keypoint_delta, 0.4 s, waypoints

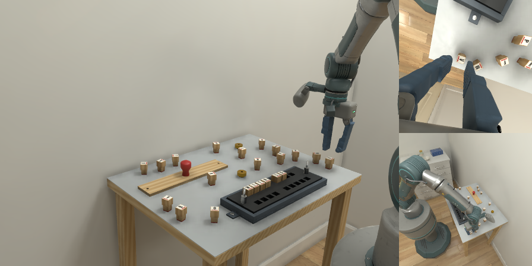R 407 425 1089, -1 100 -1, -72 0 70, 29. Camera 494, 1 34 94, 100 -2 0

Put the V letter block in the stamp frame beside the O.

R503541499500501500502501502
